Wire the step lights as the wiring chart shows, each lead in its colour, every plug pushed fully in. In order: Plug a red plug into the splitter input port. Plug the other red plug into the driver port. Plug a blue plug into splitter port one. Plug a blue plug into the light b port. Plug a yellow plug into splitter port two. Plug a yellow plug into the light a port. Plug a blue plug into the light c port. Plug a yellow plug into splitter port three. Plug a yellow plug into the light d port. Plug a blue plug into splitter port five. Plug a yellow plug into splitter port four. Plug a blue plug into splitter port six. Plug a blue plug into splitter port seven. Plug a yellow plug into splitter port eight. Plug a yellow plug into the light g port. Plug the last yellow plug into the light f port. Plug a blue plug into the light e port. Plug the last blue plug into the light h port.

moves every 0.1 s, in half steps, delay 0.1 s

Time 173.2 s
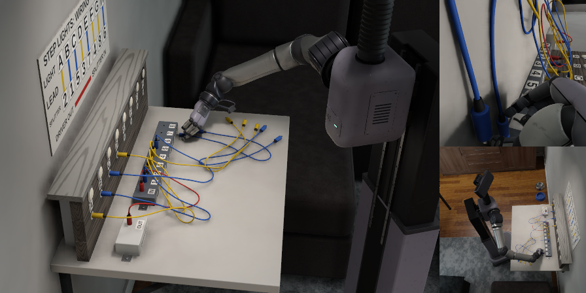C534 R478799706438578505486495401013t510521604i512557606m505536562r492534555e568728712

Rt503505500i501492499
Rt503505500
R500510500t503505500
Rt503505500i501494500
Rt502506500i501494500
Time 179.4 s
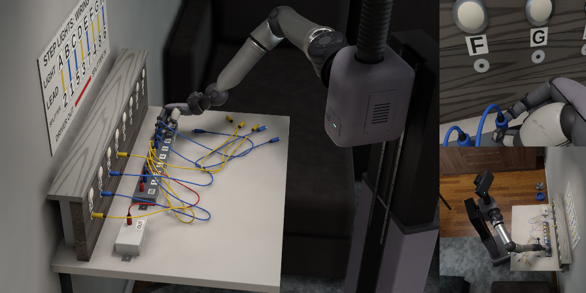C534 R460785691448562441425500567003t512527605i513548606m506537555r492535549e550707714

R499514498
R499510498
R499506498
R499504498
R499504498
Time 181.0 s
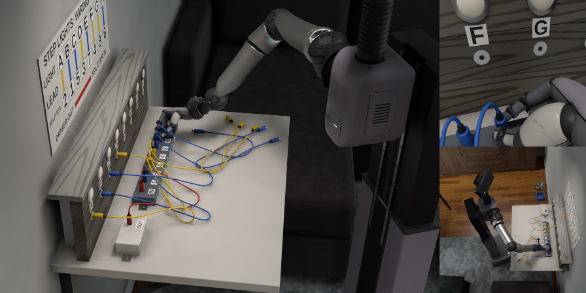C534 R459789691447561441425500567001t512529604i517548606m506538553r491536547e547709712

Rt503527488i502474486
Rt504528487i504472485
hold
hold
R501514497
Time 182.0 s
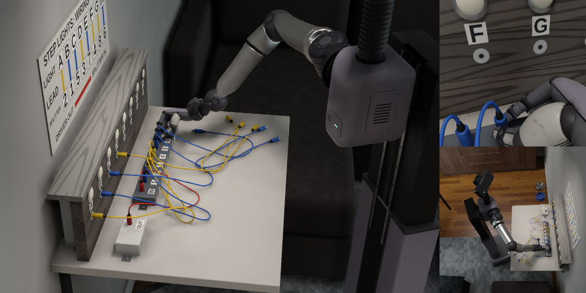C534 R459790691446561441426499567001t513529604i514548606m506538553r491536547e546709712

hold
hold
hold
R502512495t501517494i503482493
R502508495t500503499i500497499
R502506495t500499500i500501500
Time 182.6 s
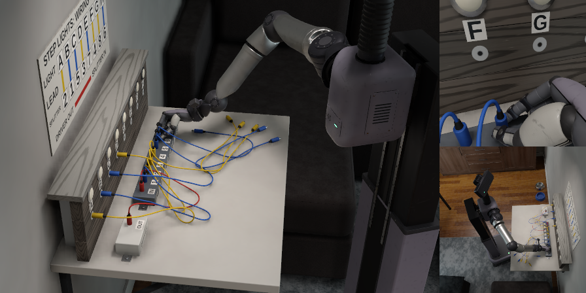C534 R459790691447561441426500567002t513529604i513548606m506538553r491536547e546710712

R504502498t500497500i500502500
R514490511t500496500i500502499
R530474528t500494500i500506499m500500501r500499501
R551446541504500498500t500493500i500509499m500501503r500499504
R563422544507502495500i499507499m500499504r500498505
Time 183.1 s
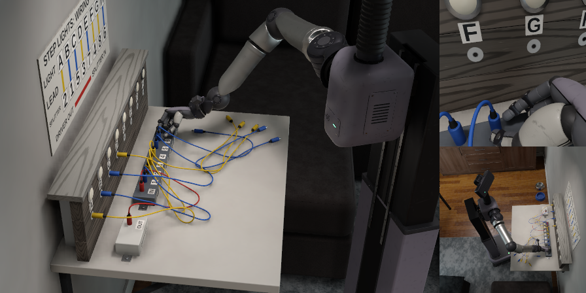C534 R462788693448562441425500567010t513524604i513554606m506538554r492536547e549708713

R571412528513502490500t499497500m500498507r500498506
R571412503517504484500r500499504e586408512
R574420480525504478500i500499500m500500504r500500503
R584438458536504469500m500500502r500500502
R601456447545504458500
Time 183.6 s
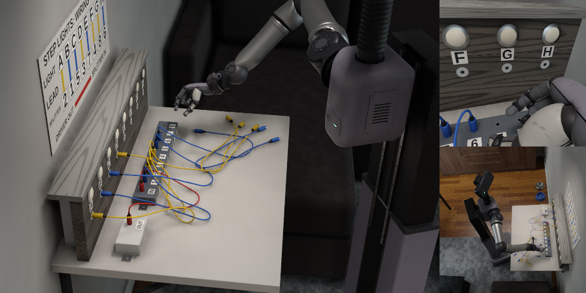C534 R477771698452573451428500570016t512520604i512559605m506537561r492534554e567693717

R617476448552506449500
R627490461557508442500
R629498489562510438500
R624504518563510435500e460426454
R615510548563510435500e454446459
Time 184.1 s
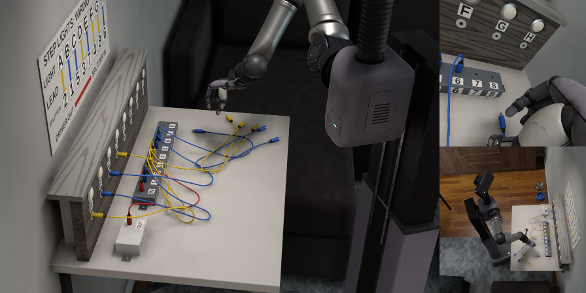C534 R503766692483598487432498573016t512519604i513559605m506536562r492534555e565669710

R610516565561510436500e449468468
R606522578558510437500e448494481
R602536582555510441500e446522497
R593562577549508448500e445564518
R580586567542508455500e457606536
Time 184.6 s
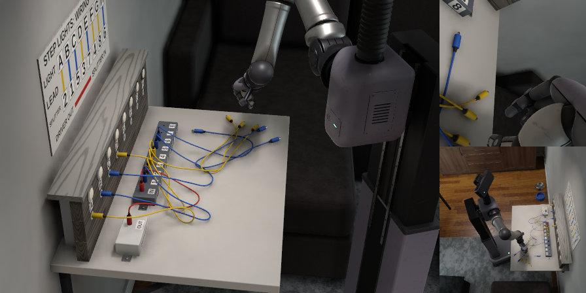C534 R527771707527592528435496576016t512519604i513559605m506536562r492534555e554665705

R560602548530506469500e483634547
R541604528520504480500e507634545
R524592509e516614532
R512570501505500496500e514582518
R504542498e508542508
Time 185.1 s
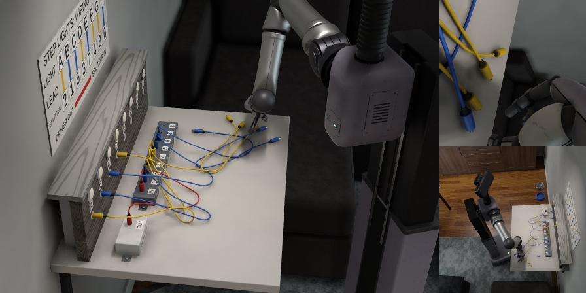C534 R538790716545579542436495577016t512519604i513559605m506536562r492534555e551690713

Re503516501
R499508498
hold
hold
R512502503500498500500
R523502507
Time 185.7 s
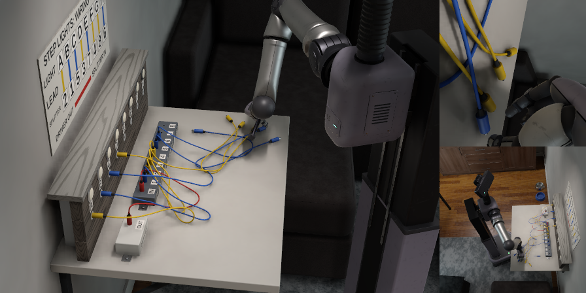C534 R538793716545579543436495577016t512519604i513559605m506536562r492534555e552696714

R536504512500496500500
R539506514500496500500
R536510512500496500500
R531516510500496500500
R520520506
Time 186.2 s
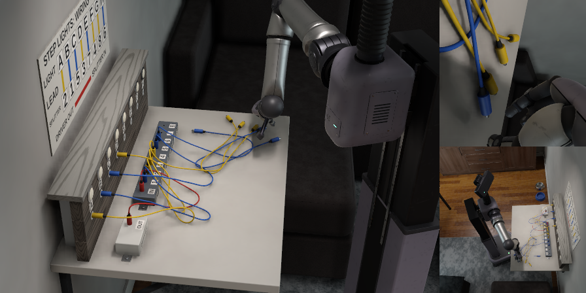C534 R544794719544579544434495575016t512519604i513559605m506536562r492534555e552694714

R510524502
R504522498
R499520498
R499514498
R498510496
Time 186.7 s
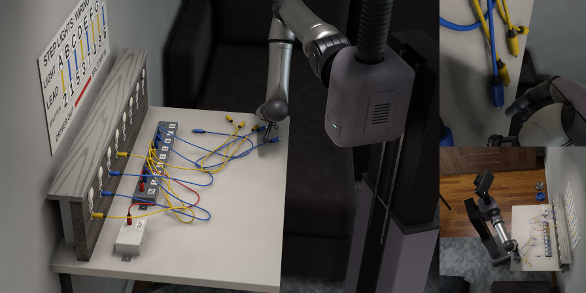C534 R547798720543579544433495574016t512519604i513559605m506536562r492534555e552698715

R490506493
R484504489
R476502491
R473502492t501500500
R470502491
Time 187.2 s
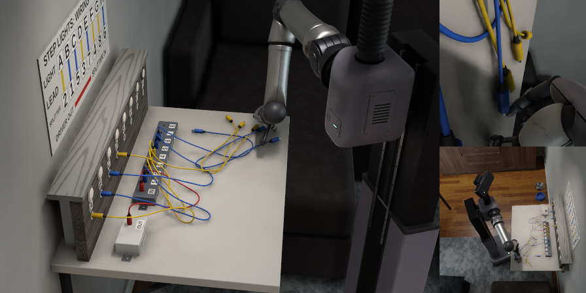C534 R545799719543579544434495575015t512520604i513559605m506536562r492534555e553700715

R471502489
R473502483t502501500
R477504482
R484506483
R490508487
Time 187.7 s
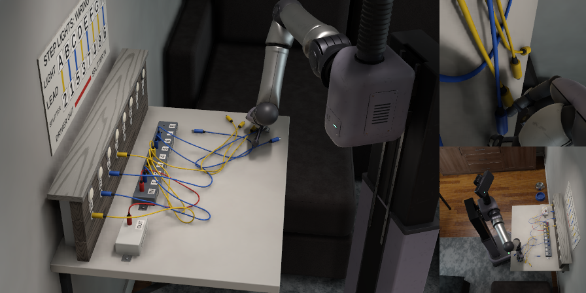C534 R539799716543579544434495575015t512520604i512559605m506536562r492534555e553702715

R494508492
Rt504500501
Ri501500501
hold
Rt506499500
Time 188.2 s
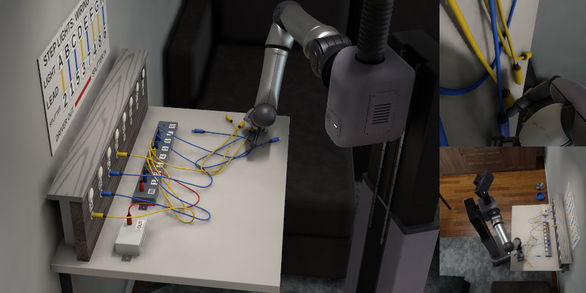C534 R538799715543579544434494575015t510520605i512559605m506536562r492534555e553703715

hold
Rt507499500i501499500
Rt507499500
R498508496498504501500
R498510495498508501500t508499501
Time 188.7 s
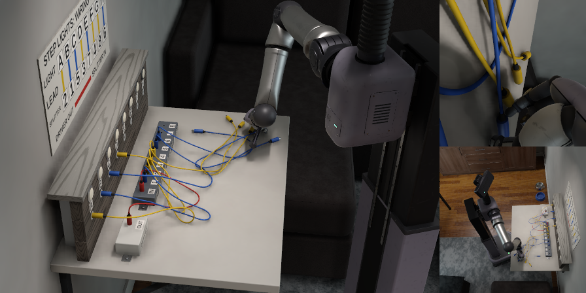C534 R538799715543579544434494575015t511520604i512559606m506536562r492534555e553703715

R498512495498508501500
R498512495497506499500t506501501i500496500
Rt504505500i501493500
Rt503505500
Rt503506500i501492499
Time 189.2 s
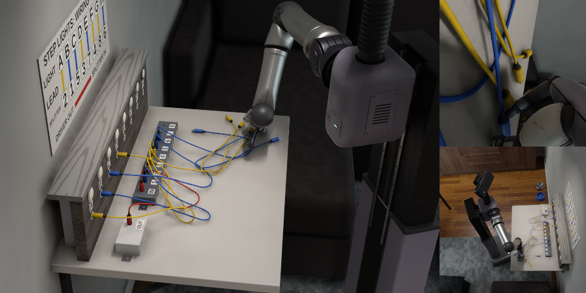C534 R538800715545579542437495577012t509522605i512557606m506536562r492534555e553704715

R498510496500500500500t503506500i501491499
Rt503506500i501491499
Rt503506500i501490499
Rt503506500i501490499
Rt503506500i502489499
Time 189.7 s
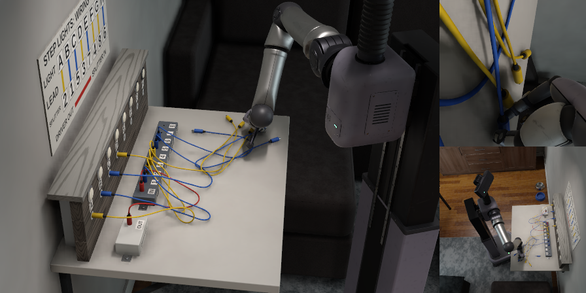C534 R537799715545578543437494578005t510528605i512555607m506536562r492534555e553704715

Rt503506500i502487498
hold
Rt503506498i502487497
Rt504511496i503484495m500500498r500500498
Rt504515495i503481494m500500497
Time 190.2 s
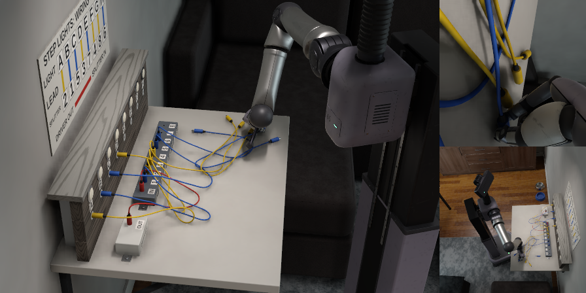C534 R537799715545578543437494578001t509530605i513551607m506536562r492534555e553705715

R503512497t504514495r500500497
Rm500500497
Rm500500497r500500498
hold
Rt503512496m500500497r500500498
